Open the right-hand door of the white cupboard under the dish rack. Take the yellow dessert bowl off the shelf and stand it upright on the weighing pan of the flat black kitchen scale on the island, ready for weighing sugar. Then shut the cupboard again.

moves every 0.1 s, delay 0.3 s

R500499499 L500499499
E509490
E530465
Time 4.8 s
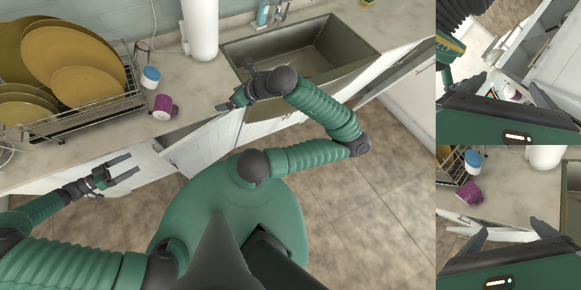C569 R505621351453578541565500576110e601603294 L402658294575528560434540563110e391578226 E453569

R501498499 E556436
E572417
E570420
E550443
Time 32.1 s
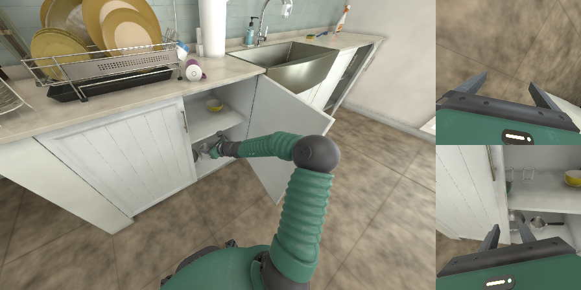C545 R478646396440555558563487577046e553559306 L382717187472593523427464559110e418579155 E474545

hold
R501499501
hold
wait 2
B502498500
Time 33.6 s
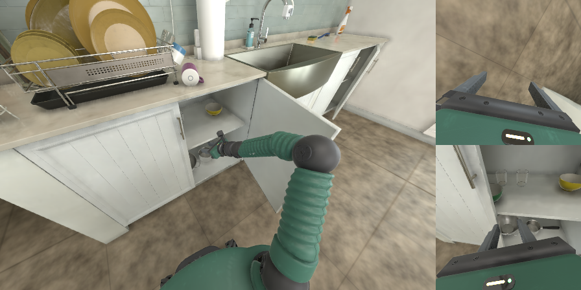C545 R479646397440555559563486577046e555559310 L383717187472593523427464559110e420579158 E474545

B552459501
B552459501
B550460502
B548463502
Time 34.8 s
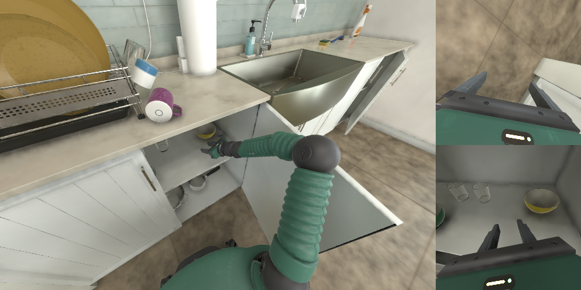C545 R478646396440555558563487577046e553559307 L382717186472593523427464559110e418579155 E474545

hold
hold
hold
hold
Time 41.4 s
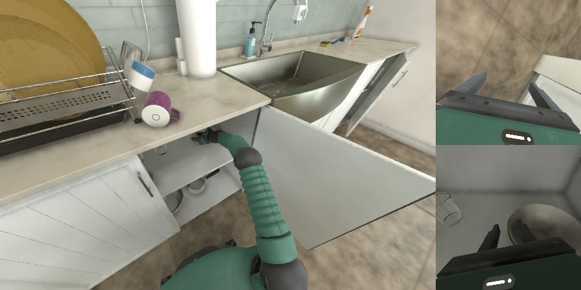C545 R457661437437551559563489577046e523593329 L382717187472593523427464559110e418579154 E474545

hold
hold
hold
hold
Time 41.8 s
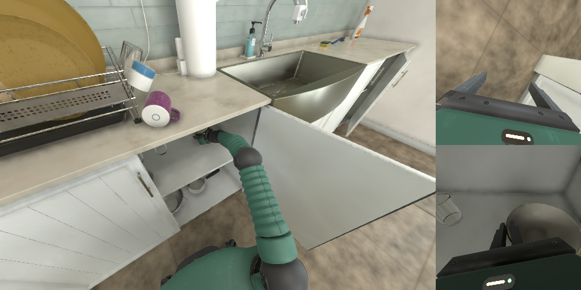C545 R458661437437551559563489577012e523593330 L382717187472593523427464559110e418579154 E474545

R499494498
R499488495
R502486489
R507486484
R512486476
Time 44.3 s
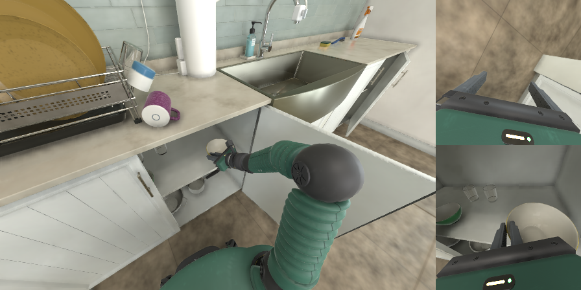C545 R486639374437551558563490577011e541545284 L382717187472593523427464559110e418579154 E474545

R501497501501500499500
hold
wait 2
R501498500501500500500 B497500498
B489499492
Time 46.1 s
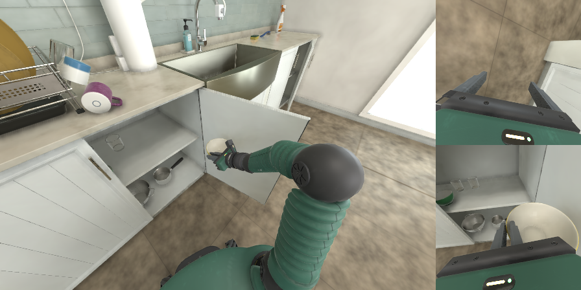C545 R485639375437551558563489577011e540545284 L382717187472593523427464559110e418579155 E474545

B469499475
B479500484
B490500493
hold
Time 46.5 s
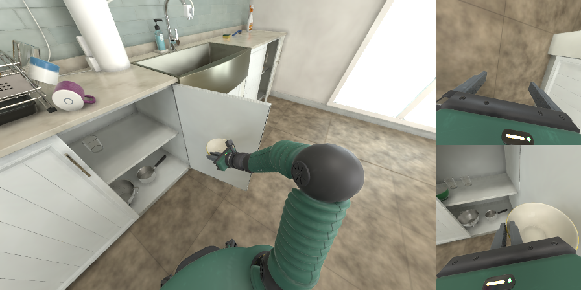C545 R485638375437551559563489577011e540545285 L382717187472593523427464559110e418579155 E474545

hold
hold
hold
hold
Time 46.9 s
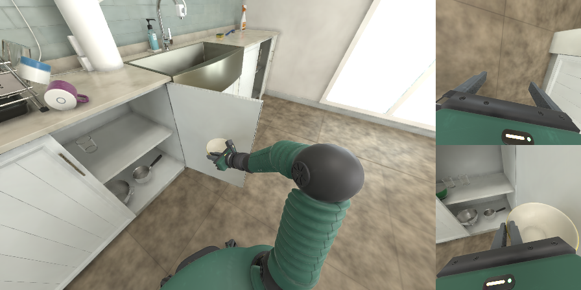C545 R485639374437551558563489577011e541545284 L382717187472593523427464559110e418579154 E474545

hold
R501497500 L500497500
R501494500e500496499 L500495500e500496500
R501490500e500492500 L501491500e500493500
R501487499e500488500 L501488500e499489499
R501484499e500485500 L500485500e499487500
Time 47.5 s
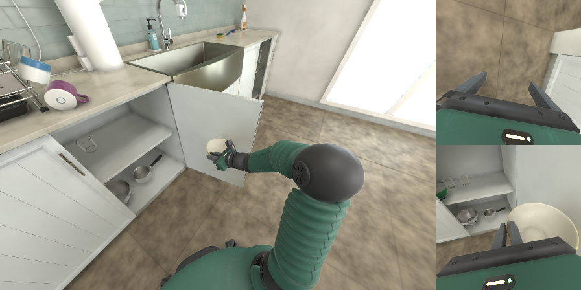C545 R485638375437551558563489577011e540545284 L382717187472593523427464559110e418578155 E474545

R501481500e500483500 L500482500e499484500
R501478500e500480499 L500479500e500480500
R501475500e499478498 L501476500e501478500
R501472500e499477496 L501473500e503475501
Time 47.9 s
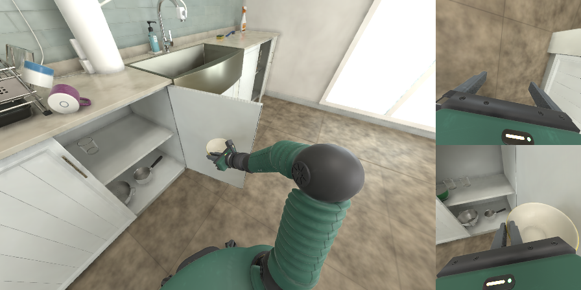C545 R485639374437551558563489577011e541544284 L382717187472593523427464559110e418578155 E474545

R501472500e499477496 L500473500e503475501
R501475499e500478497 L500475499e501477501
R501477499e500479499 L500478499e500479500
R501478500e500479500 L500479500e500480500
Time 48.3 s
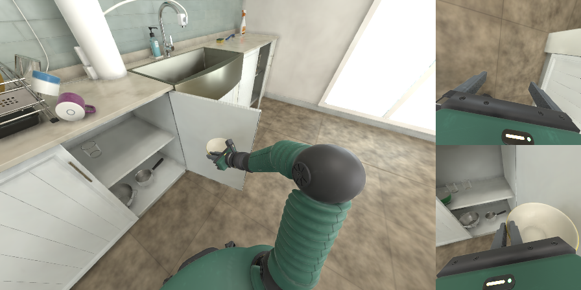C545 R485637375437551558563489577011e540544283 L382716187472593523427464559110e419577155 E474545

R501477500e499479500 L500479500e500480500
R501476500e499479499 L501478500e500479500
R501476500e500479499 L501477500e501478500
R501477500e500479500 L500478500e500479500
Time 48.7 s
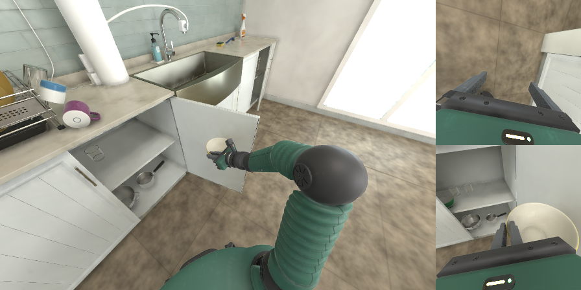C545 R485637374437551558563489577011e540544283 L382716187472593523427464559110e419577155 E474545

R501477499e500479499 L500478500e500479500
R501477499e500479499 L501478500e500479500
R501478500e500479500 L501478499e500480500
R501477500e499479499 L500477499e500479500
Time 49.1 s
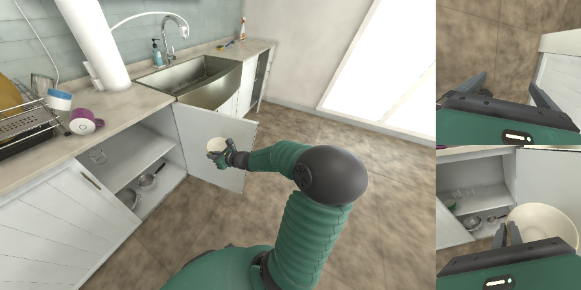C545 R485637375437551558563489577011e540544283 L382716187472593523427464559110e419577155 E474545

R501477500e499479499 L500478500e500479500
R501477499e500479499 L501478500e500480500
R501477499e500479500 L501479500e500480499
R501476500e500478499 L500477500e500478500
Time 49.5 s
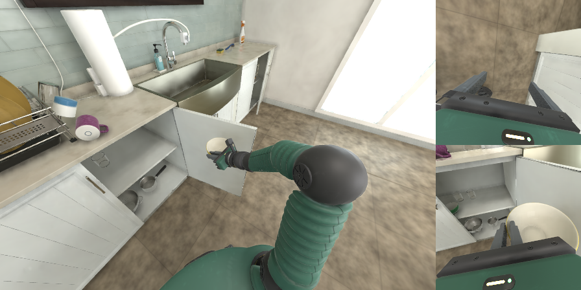C545 R485637374437551558563489577011e540544283 L382715187472593523427464559110e419576155 E474545

R501476500e500478499 L500477500e500478500
R501477500e500479500 L501478500e500479500
R501478499e500479500 L501479500e499480500
R501476499e499479499 L500477500e500479500
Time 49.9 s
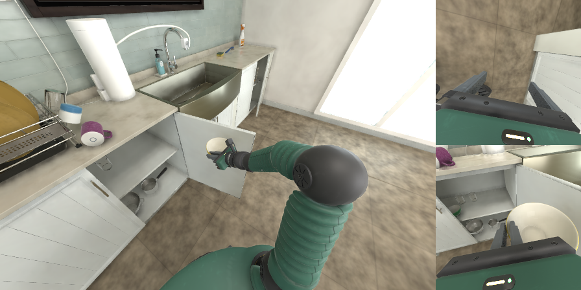C545 R485637375437551558563489577011e540544283 L382715187472593523427464559110e419576155 E474545

R501477500e499478499 L500477499e500479500
R501476500e500479499 L501477499e501478500
R501477500e500479499 L501478500e500480500
R502478500e500479500 L500479500e499481499
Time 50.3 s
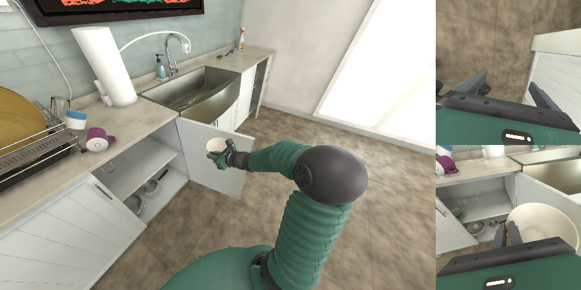C545 R485637374437551558563489577011e540544283 L382715187472593523427464559110e419576155 E474545

R501478499e500479500 L500479500e499480499
R501477499e500479499 L501478500e500479500
R501476500e499479499 L501477500e500479500
R501477500e499479500 L501478499e500479500
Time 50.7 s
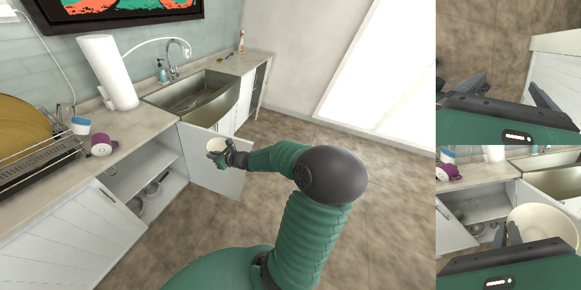C545 R485637375437551558563489577011e540544283 L382716187472593523427464559110e419577155 E474545

R501476499e500479499 L500477499e500479500
R502476499e500478499 L500477500e500478500
R502475500e500478499 L501476500e500478500
R501477500e500479500 L501478500e500479500
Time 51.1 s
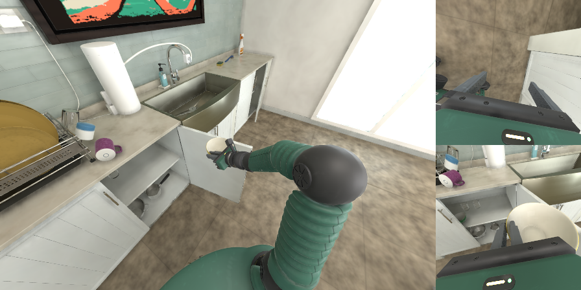C545 R485637374437551558563489577011e540544283 L382716187472593523427464559110e419577155 E474545

R501478500e499479500 L501479499e500480500
R501477499e499479499 L500478499e500479500
R501477499e500479499 L500477500e500479500
R501479499e500479501 L501479500e499481499
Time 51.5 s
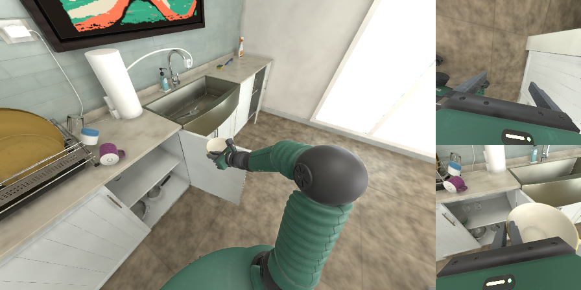C545 R485637375437551558563489577011e540544283 L382716187472593523427464559110e419577155 E474545

R501482500e500480504 L501483500e497484498
R501485500e500484504 L501487500e497488498
R501489499e500490502 L500490500e498491499
R502493499e500495500 L500493499e500494501
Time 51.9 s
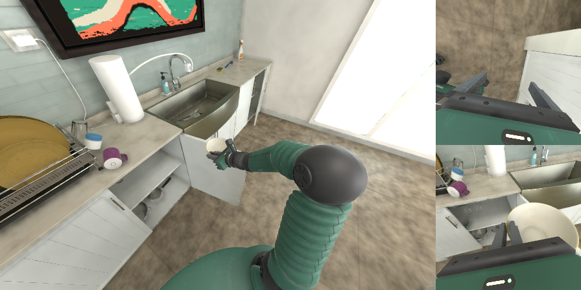C545 R485638374437551559563489577011e540544284 L382716187472593523427464559110e419578155 E474545

R502495500
hold
hold
R501497499
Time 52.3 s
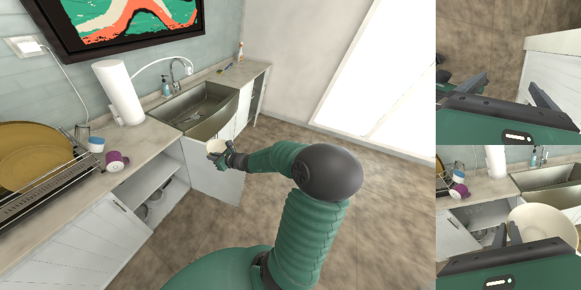C545 R485639374437551558563489577011e541545284 L382718187472593523427464559110e418579154 E474545

L501498500 E491498
E468494
E436487
E404479
E379473
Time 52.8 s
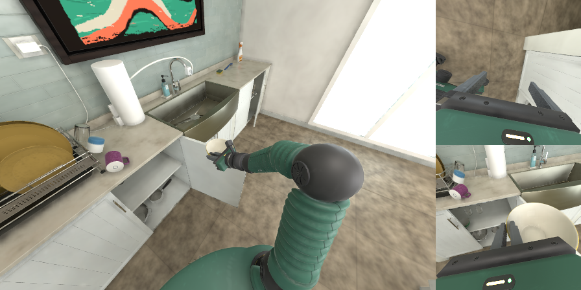C544 R482639374436551557561489578011e539545285 L383717184472593522426464557110e420579153 E473544

E364470
E363470
E375473
E400478
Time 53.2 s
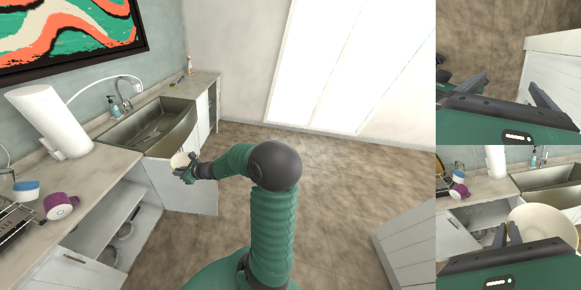C539 R424641354418551526524489597011e513547296 L412719140465593509409464522110e458581126 E449539

E434485
hold
hold
hold
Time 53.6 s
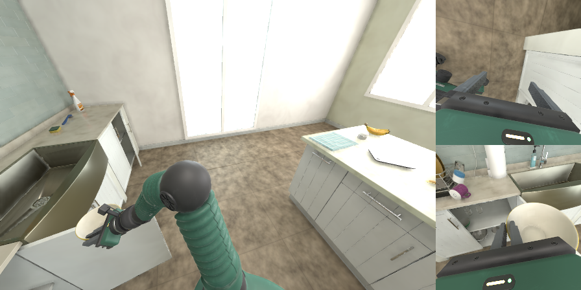C533 R371643299416551481472489595011e476550293 L467722108465593490411464473110e514584119 E419533

hold
hold
hold
hold
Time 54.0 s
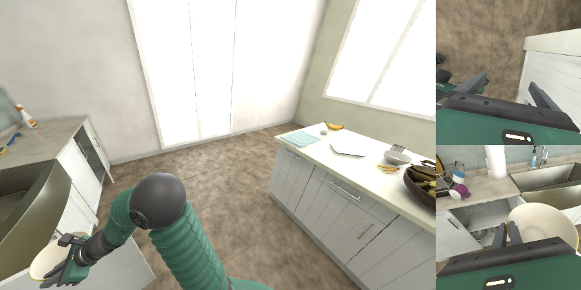C531 R365644288418551475465489593011e471550291 L477722106466593487413464466110e523584121 E414531

B500498498
B500494493
B500489487
B499483480
B499477473
B499472466
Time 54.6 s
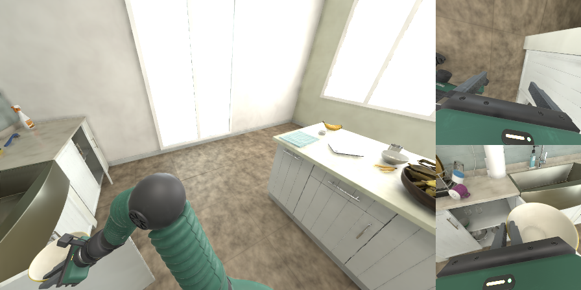C531 R365644289418551475465489593011e472550294 L477723107466593488413464466110e522584123 E414531

B499467460
B498462455
B497458449
B497454444
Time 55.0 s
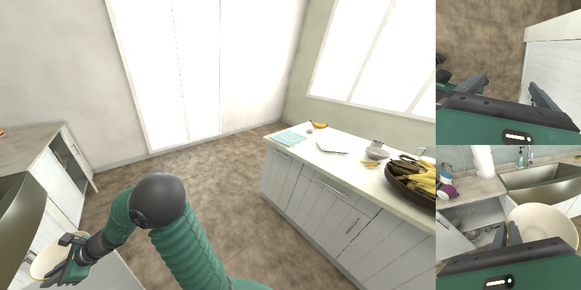C531 R365644290418551475465489593011e472551296 L477723107466593488413464466110e521584124 E414531

B497449439
B496446435
B495443431
B495440427
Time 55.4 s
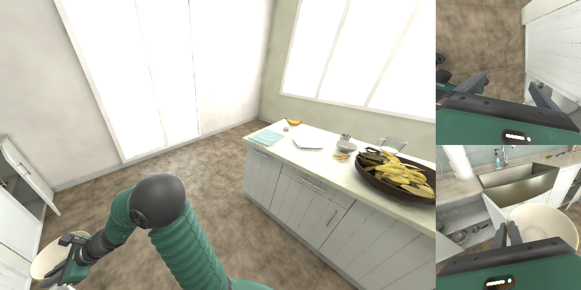C531 R365644290418551475465489593011e473551297 L477723107466593488413464466110e520584125 E414531

B495437424
B495435422
B495434421
B494433419
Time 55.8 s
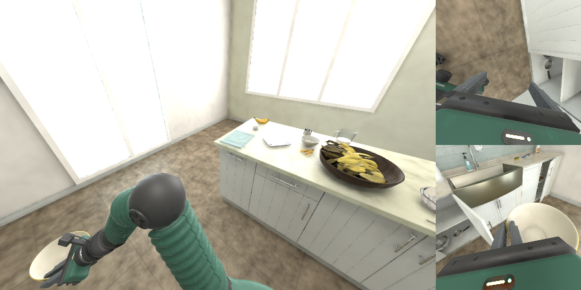C531 R366644289418551475465489593011e474551297 L477723106467593487413464466110e520584125 E414531

B494433418
B494432418
B494432419
B494433420
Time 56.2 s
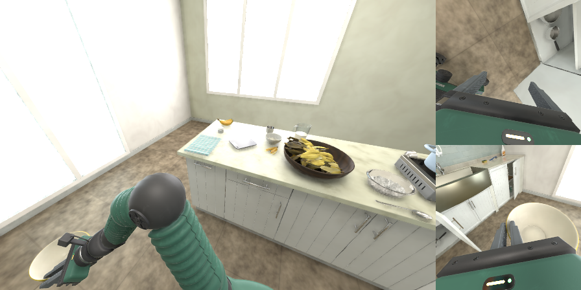C531 R366644289418551475464489593011e474550297 L477722106467593487413464466110e520584124 E414531

B494435421
B495437423
B495439426
B495441429
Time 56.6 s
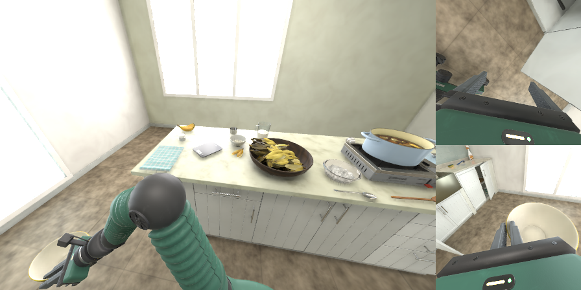C531 R366644288418551475464489593011e474550296 L477722106467593487413464466110e520584123 E414531

B496444432
B496448437
B497451442
B497455446
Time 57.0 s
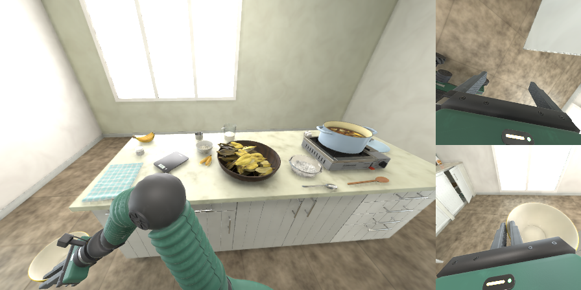C532 R366644288418551474464489593011e474550295 L477722105467593487413464466110e520584123 E414531

B498460451
B498465457
B498470464
B499475470
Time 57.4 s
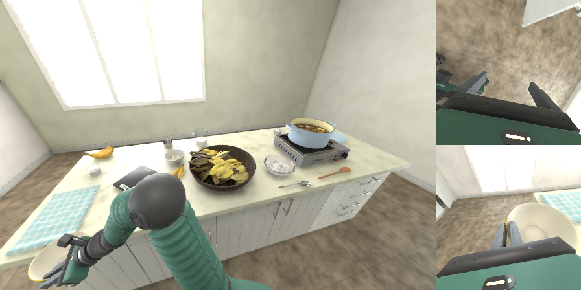C532 R365644288418551474464490593011e473550293 L477722105467593487413464466110e521584121 E414531

B500480476
B500486482
B499491489
hold
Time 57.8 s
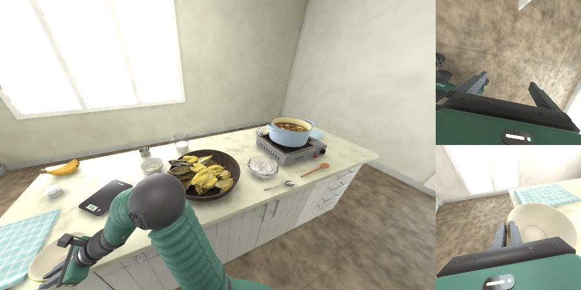C532 R365644288418551474464490593011e471550291 L477722105466593487413464466110e521584120 E414531

hold
hold
hold
hold
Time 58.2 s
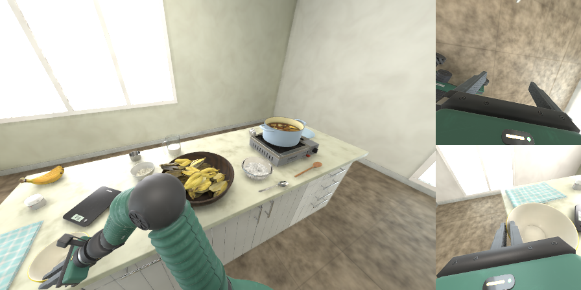C532 R365644288418551474464490593011e471550290 L477722105466593487413464466110e522584119 E414531

hold
R496497514501501500500
R489495526501502500500
R484494537501503500500
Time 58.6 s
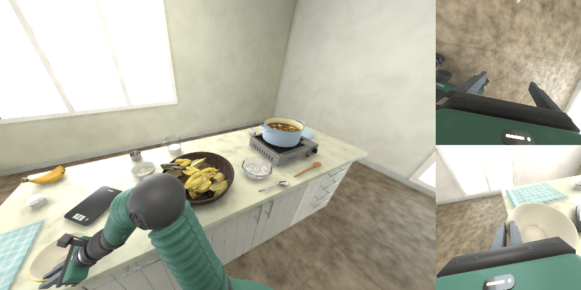C531 R365644288418551475465489593011e471550291 L477722106466593487413464466110e523584121 E414531

R482494542501504500500
R481493546501504500500
R480492548502504501500
R479492549502504501500
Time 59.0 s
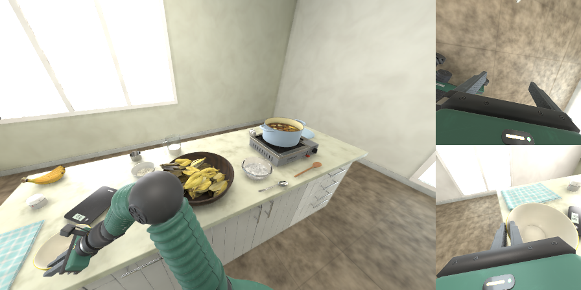C531 R360643300418552477467489594011e468553297 L477722106466593487413464466110e523584121 E414531

R479492549502505500500
R479493549501505500500
R479495548501505501500
R479499548502504501500
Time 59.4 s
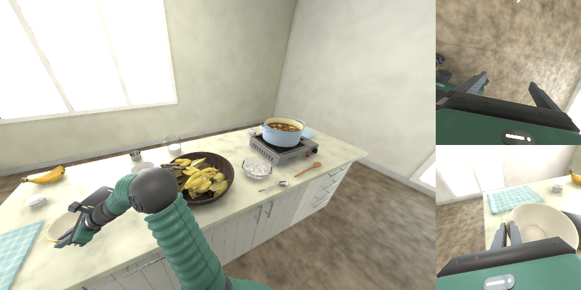C531 R351641320417553482472489595011e462558305 L477722106466593487413464466110e523584121 E414531

R478502548502505500500
R478505547502505500500
R479506545502504501500
R482507541502504501500
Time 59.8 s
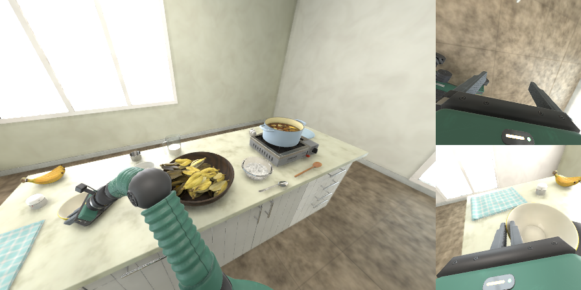C531 R341641340417554487477488597011e454567312 L477722105466593487413464466110e523584120 E414531

R484507535501504501500
R489510525501503501500
R494514514
R498514506
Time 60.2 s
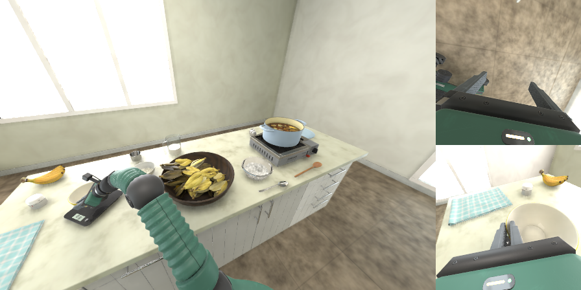C532 R333646358417555492483487598011e445580319 L477722105466593487413464466110e523584120 E414531

R500512501
R501505499501501500500
R501500499
hold
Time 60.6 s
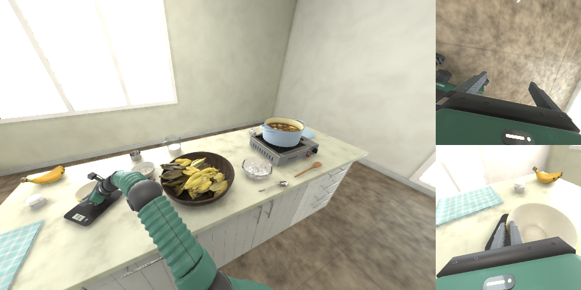C532 R330652364416554494484487598011e443586322 L477722105466593487413464466110e523584120 E414531

hold
hold
hold
R502497499
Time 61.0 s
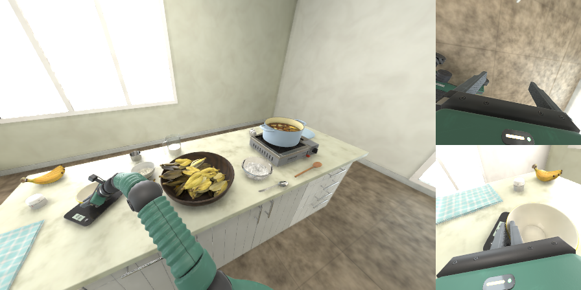C532 R330654364417555494485487598011e443586322 L477722105466593487413464466110e523584120 E414531

R502497498
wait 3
R502498500
R502500500
R501502499
R501503499
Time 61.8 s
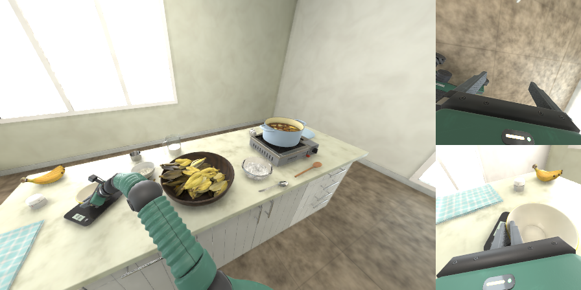C531 R330654364416555494485487598011e443586322 L477722105466593487413464466110e523584120 E414531

R501503499
R501497499
R501496500
hold
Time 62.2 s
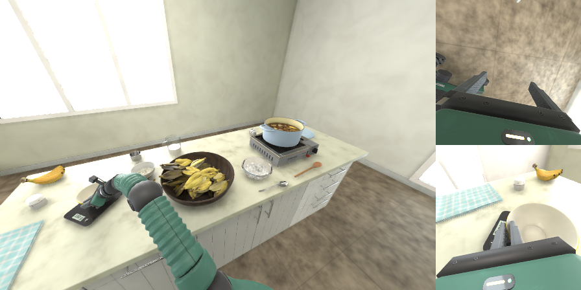C531 R330655364416555495485486598011e443587322 L477722105466593487413464466110e523584120 E414531

hold
hold
hold
R501498500500500500531
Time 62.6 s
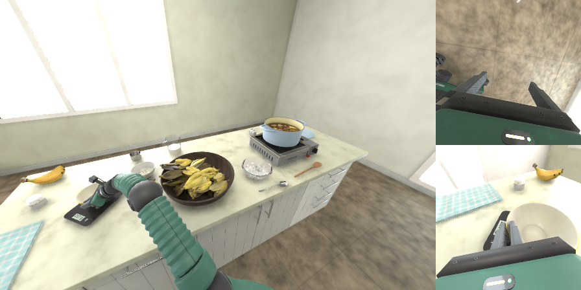C531 R330655364417555495485487598011e443586322 L477722105466593487413464466110e523584120 E414531

hold
hold
hold
R502497500
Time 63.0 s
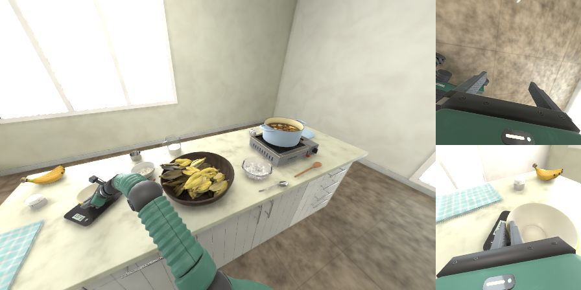C531 R330655364417555495485487598023e443587322 L477722105466593487413464466110e523584120 E414531

R507492500
R513485500
R518478499
R520476497
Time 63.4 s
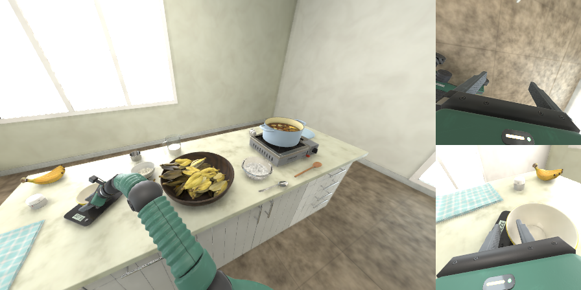C531 R330655364417555495485487598042e444585322 L477722105466593487413464466110e523584120 E414531

R521478490500499496500
R521482482500497491500
R520485473500496488500
R520487469501497487518
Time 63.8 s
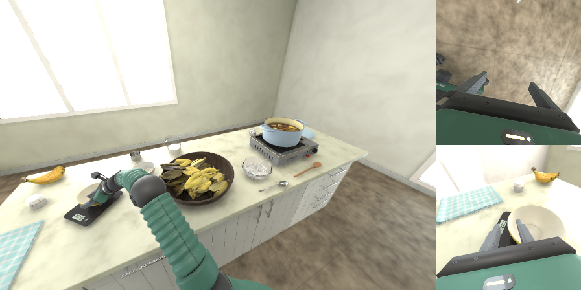C531 R338647363417555495485487598042e449576319 L477722105466593487413464466110e522584120 E414531

R519488468501497487500
R519489469500497487500
R517490472500497488500
R515491475501497489500
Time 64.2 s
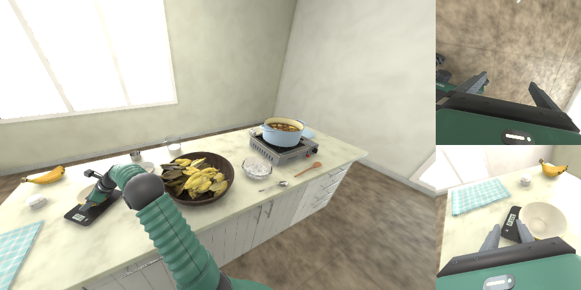C531 R346641352427568492479489597042e451566308 L477722105466593487413464466110e523584120 E414531

R513492478501497490500
R511493482500498492500
R507495490500499495500
hold
